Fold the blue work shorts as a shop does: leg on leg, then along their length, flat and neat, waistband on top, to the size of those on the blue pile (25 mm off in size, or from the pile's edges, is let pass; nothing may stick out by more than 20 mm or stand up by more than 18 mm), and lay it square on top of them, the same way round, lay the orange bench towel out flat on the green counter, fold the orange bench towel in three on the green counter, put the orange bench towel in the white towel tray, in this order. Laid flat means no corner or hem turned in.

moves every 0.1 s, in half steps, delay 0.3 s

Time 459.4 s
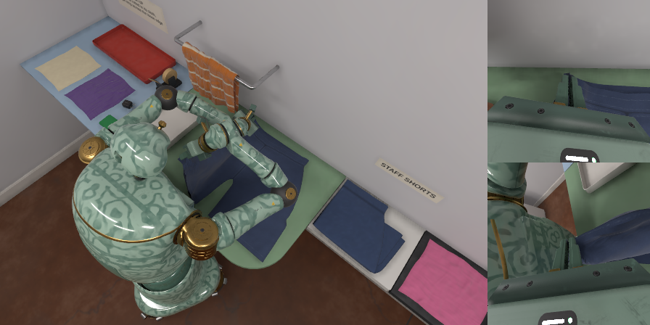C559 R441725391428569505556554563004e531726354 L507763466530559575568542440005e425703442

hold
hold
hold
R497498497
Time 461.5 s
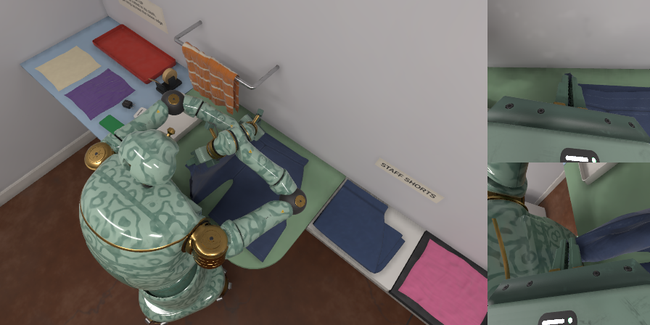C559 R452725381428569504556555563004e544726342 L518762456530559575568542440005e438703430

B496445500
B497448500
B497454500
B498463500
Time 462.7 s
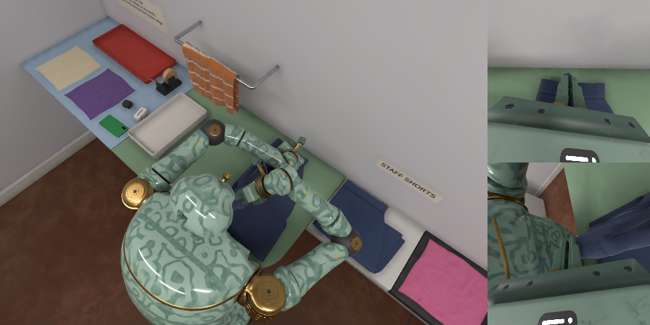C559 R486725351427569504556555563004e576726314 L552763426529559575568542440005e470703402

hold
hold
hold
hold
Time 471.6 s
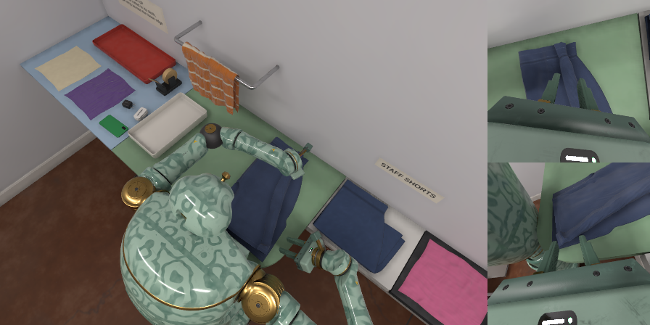C559 R534761321431558543561515578040e574718227 L547757398524587542544529415035e466711406

R502500515497500492500 L458500478491520516500
R502502515497500492500 L458500478494520516500
R502502515497500492500 L457500479495522517500
R502502515497500492500 L455502481495522520500
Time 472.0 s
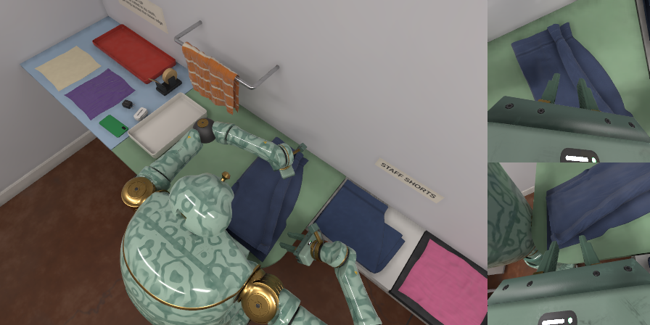C559 R535761326436564541563513577040e578714232 L538757394521593529528523407035e461711411

R502502515498502490500 L455504481495522520500
R501504514498502490500 L455504481497520519500
R501506514497500492500 L452504481497520519500
R501506514497500492500 L452506481497522519500
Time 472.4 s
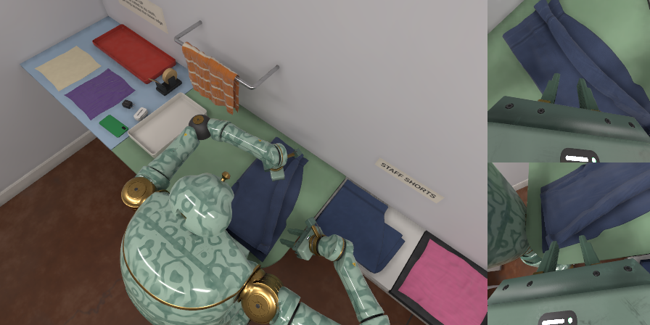C559 R536761329440569540563511577040e581709238 L529757389512597523509522403035e457709413

R501506514497500492500 L454506482497522519500
R499506513497500492500 L454506480497520519500
R499508513495500490500e508488527 L454508477497520519500e494498503
R499510516497502489500 L452510475497522519500e493500505
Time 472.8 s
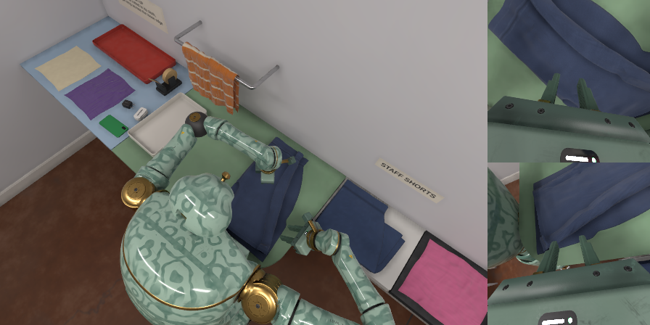C559 R536763333445574538564508576040e583705244 L518759386502598520490520403035e455707414

R499510516498502490500 L452510475497522519500e494496503
R498508514497500492500 L451508474497520519500e500498500
R496508513497500492500 L450510471497520519500
R498510514497500492500 L452512470495520517500
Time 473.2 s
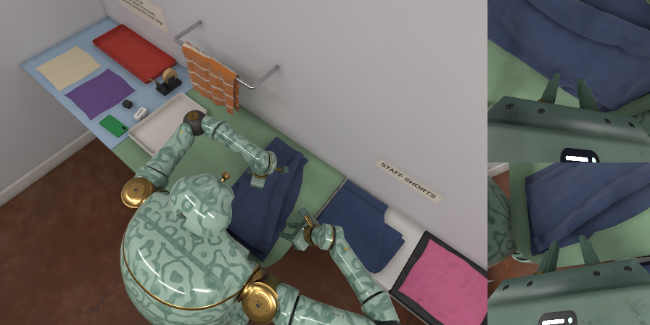C559 R536765336451579536565506576040e585702250 L508761381492598518472515405035e453706415

R496512513497500492500 L452512467496520516500
R496518513497500492500 L449518464498520511500
R496522513497500492500 L449526461498520509500
R495526514497500492500 L448530459499518507500e507524498
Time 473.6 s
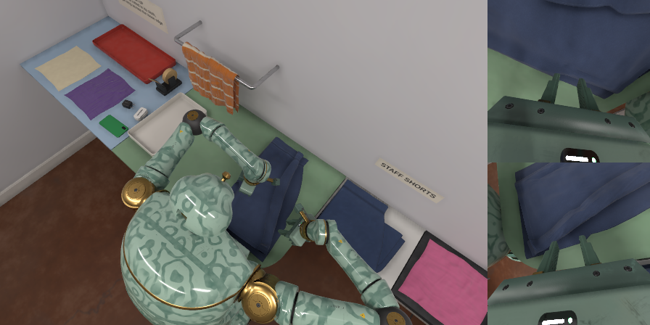C559 R536767339456583534565504575040e586698258 L497763375482597517456507411035e454706415

R494528516498500493500 L448534459499518507500
R494528513498500493500 L451534458497516506500
R495526512498500493500 L459530462497514506500
R496518507 L467522470499510504500
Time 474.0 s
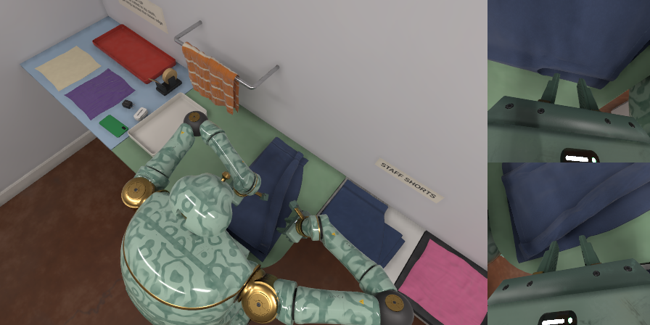C559 R535772343461586532565502576040e587696267 L486769366479596519443504418035e455710414

R496512504500500497500 L478516480499508501500
R499506501 L488508489499504501500
hold
hold
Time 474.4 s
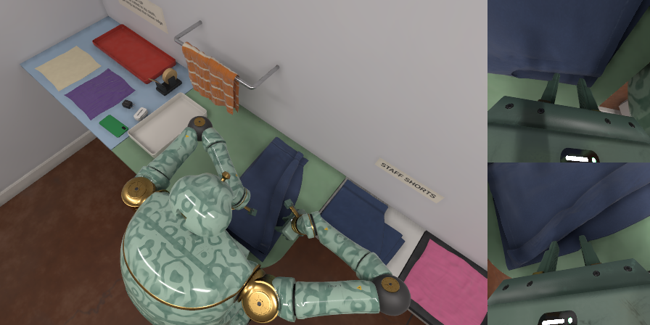C559 R534777345464588531565500576040e587696273 L478775359477595520435501424035e458714413

R500502500 L499504501
R500506500 L494510503
R499508499 L493514505
R500506497 L494512503e494518503
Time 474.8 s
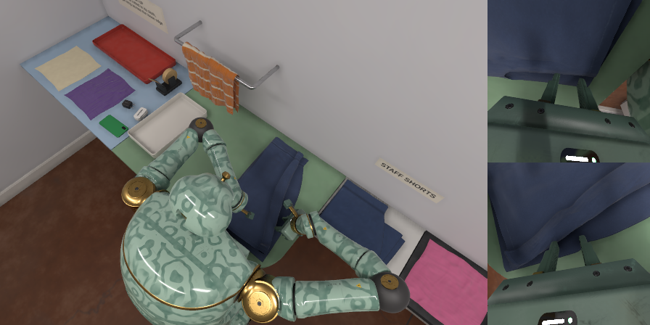C559 R534778345464588531565500576040e587696274 L477776358477595520434500425035e458714413

L496506502e497514500
R500500500
L500500500
hold
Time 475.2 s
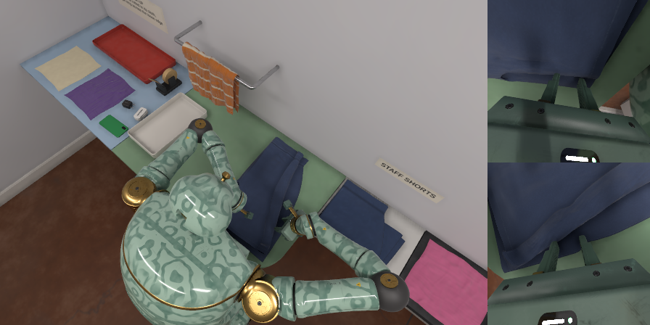C559 R534780345464588531565500576040e587696274 L476779359477595520434500425035e456718413

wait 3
R499500499 L499500499
R499502499
L499502499
R500500500
R500500500 L500502500
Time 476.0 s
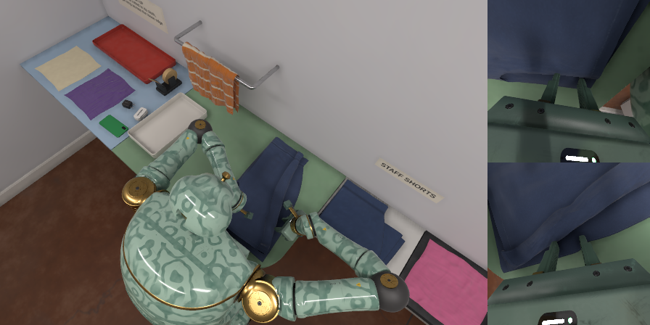C559 R534780345464588531565500576040e587696274 L476779359477595520434500425035e456718414

hold
hold
L499500499
hold
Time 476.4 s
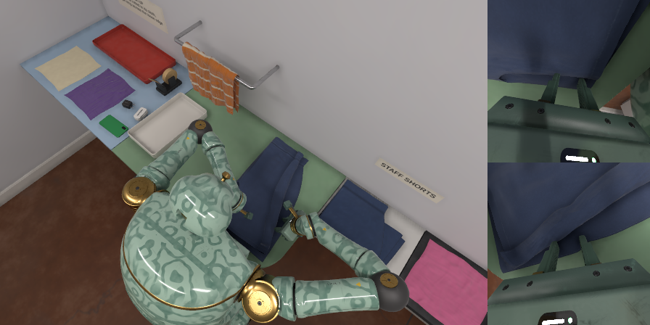C559 R534780345464588531565500576040e587697274 L476779359477595520434500425035e456718413

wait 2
L499500501
R499502499
L494502503
R500500500 L493502505
L492502506
L490502508
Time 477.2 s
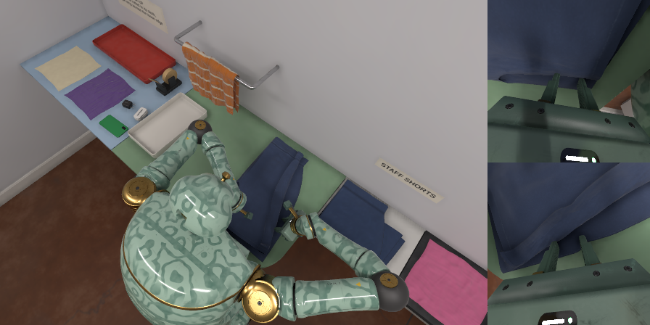C559 R534780345464588531565500576040e587697275 L476780360477595520434500425035e456719414

L488502508
L490500508
L492500506
L493502505
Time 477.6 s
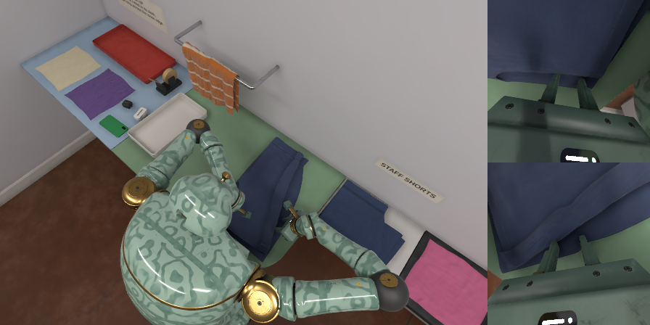C559 R534780345464588531565500576040e587697275 L474780361477595520434500425035e453719415

hold
L499500501
hold
hold
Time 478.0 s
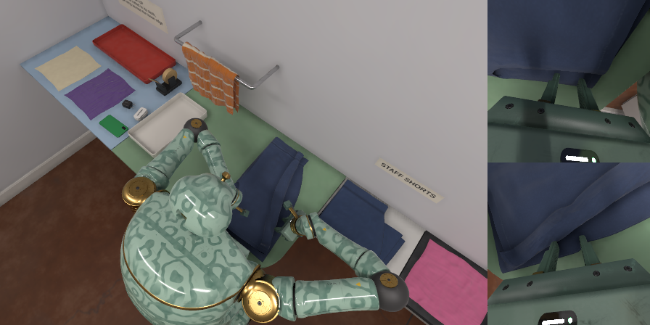C559 R534780345464588531565500576040e587697275 L472781362477595520434500425035e452719416

L501494499
L503490497
L504488496
L505488494
L508490491
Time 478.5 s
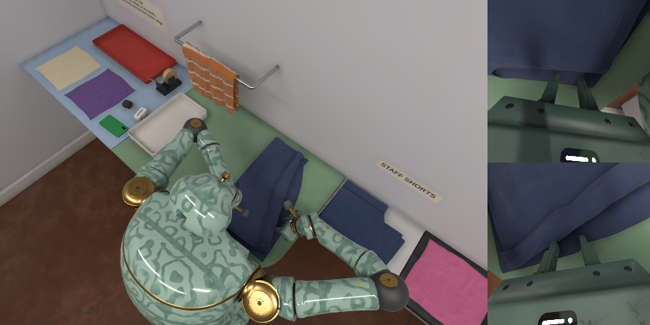C559 R534780345464588531565500576040e587697275 L472780363477595520434500425035e452718416

L512494490
L515498487
L515502487
L509508490
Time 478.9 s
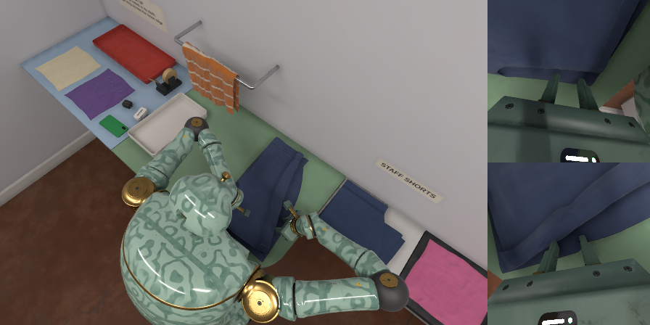C559 R534780345464588531565500576040e587697275 L474778361477595520434500425035e455716415

L504512496
L501510499
L500508500
hold
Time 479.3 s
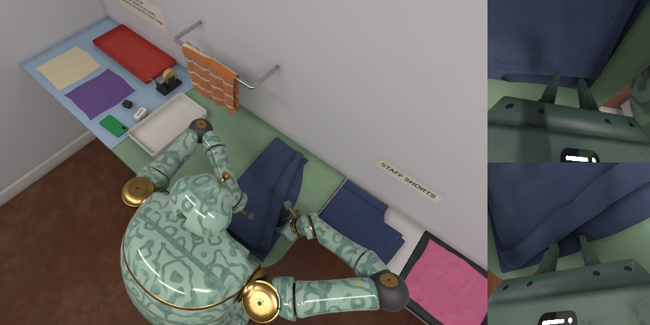C559 R534780345464588531565500576040e587697275 L476779359477595520434500425035e458717413

L499502499
hold
hold
L500500500
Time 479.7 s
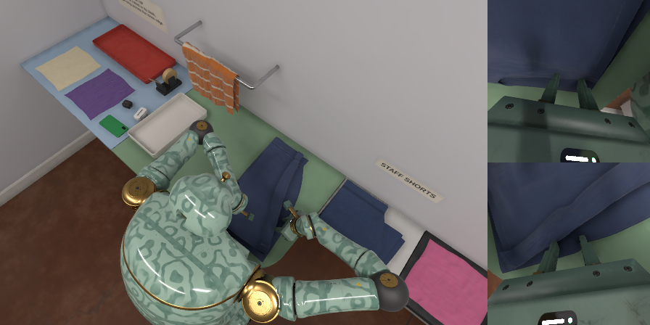C559 R534780345464588531565500576040e587697275 L477781359477595520434500425035e457718413

R499502499
L500502500
hold
hold
hold
L499502499
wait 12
L499502501
L496502502
L494502503
L493502505501500501500
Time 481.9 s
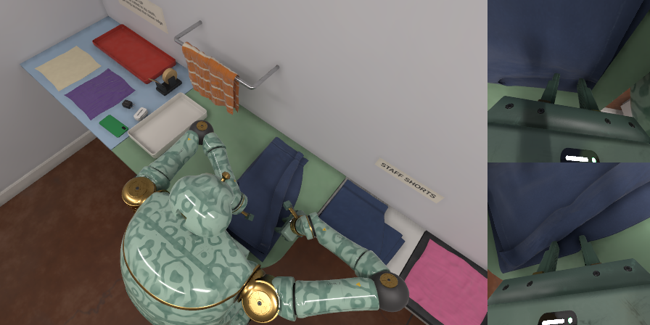C559 R534780345464588531565500576040e587697274 L477781359477595520434500425035e458718413

L492502506
L490502508
L489502509
L488502508
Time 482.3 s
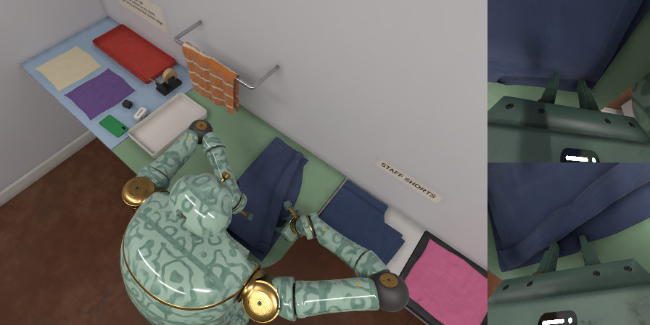C559 R534780345464588531565500576040e587697274 L476781360477595521434500425035e457718413

L489502506
L490502508
L492502506
L493502505
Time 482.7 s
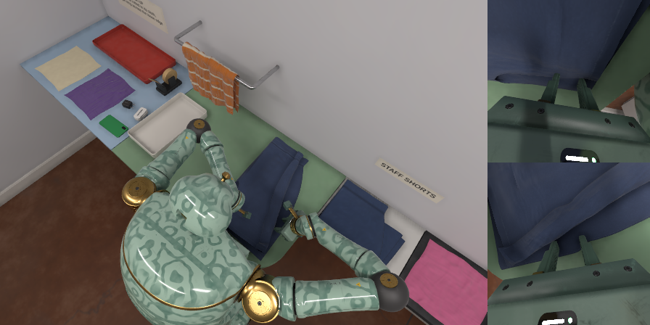C559 R534780345464588531565500576040e587697274 L474781361477595521434500425035e455718414

hold
hold
hold
L500490503500500500505
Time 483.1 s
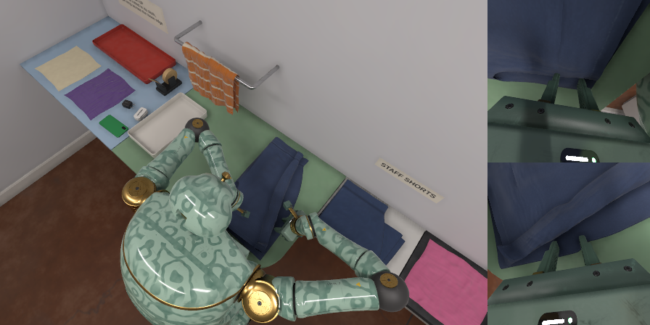C559 R534780345464588531565500576040e587697274 L473781362477595521434500425035e453718415

L502474504
L505458507
L509448511500498500500
L512452516497494497500e479466508
L515460519494488492500e467482513
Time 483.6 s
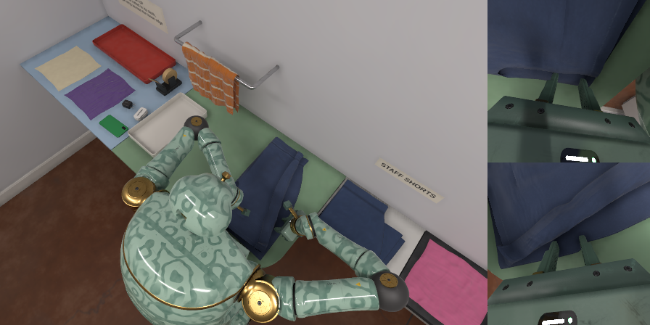C559 R534780345464588531565500576040e587697274 L474776363477595521434500425040e453713416

R500502500 L521468522494482489500e463490517
L524472524494480486500
L527476527494478483500
L530478527494478483500
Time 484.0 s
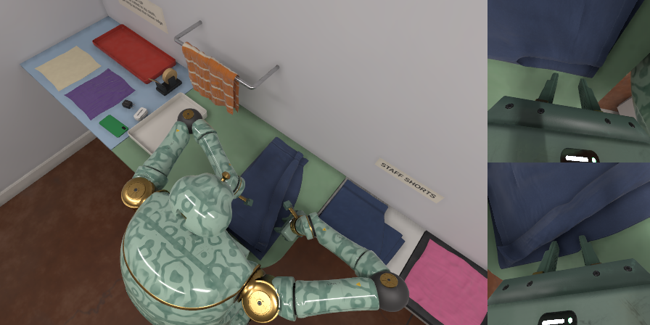C559 R534780345464588531565500576040e587697275 L477767367481597515441501419040e446707418

L532480527492478485500
L535480529491478483500
L534482531492478482500
L536484532494478483500
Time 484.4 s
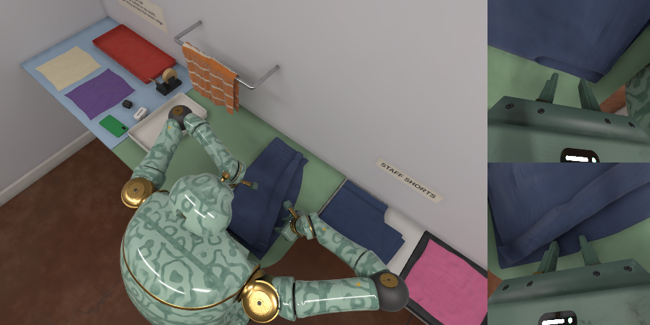C559 R534780345464588531565500576040e587697274 L484762373490599507455502411040e438707421

L537486531492478485500e480522507
L538488529492478485500
L538490532494478483500
L538490532494478483500
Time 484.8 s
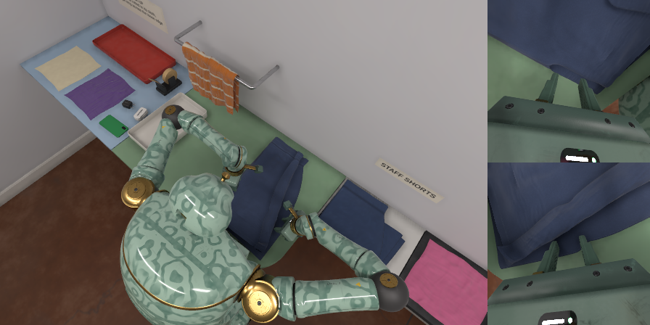C559 R534780345464588531565500576040e587697274 L492758379502600500471501404040e433710423

L537494531492478482500
L537496528492478482500
L534496528492478485500
L534498528492478485500
